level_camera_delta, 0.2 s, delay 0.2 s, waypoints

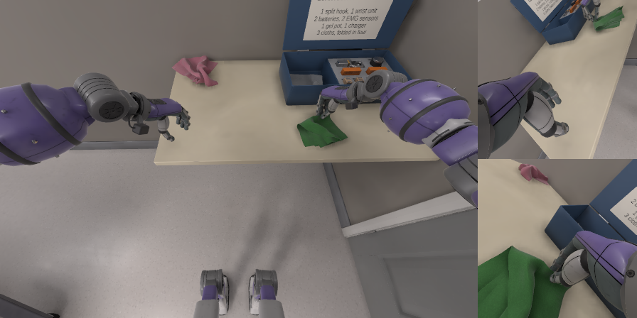R 306 495 479, -2 100 2, -44 -2 90, 1, tips 13 36 125, 22 51 126, 4 52 126, -13 49 123. L -185 433 346, 0 100 0, -58 0 -82, 40, tips 15 -19 125, 21 -74 125, 4 -74 125, -13 -74 122. Base. Head 0 60. Camera 1286, 0 87 50, 100 0 0

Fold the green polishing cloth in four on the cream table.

R479500497502471501499t504522492i498488495m500493496r500498499 L500501500500500500501t500500500i500500501m500500500r500500500 B500500500 E499500
